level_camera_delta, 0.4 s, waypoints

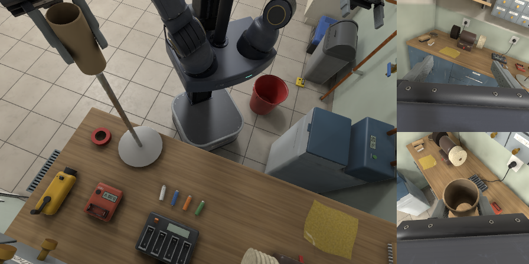R -159 251 244, 48 62 -62, -79 0 -61, 45. L 525 414 568, -14 15 -98, -98 -18 12, 110. Camera 1625, 6 92 39, 100 -6 0

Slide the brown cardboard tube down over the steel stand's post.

R501502499500500500496 L500500500
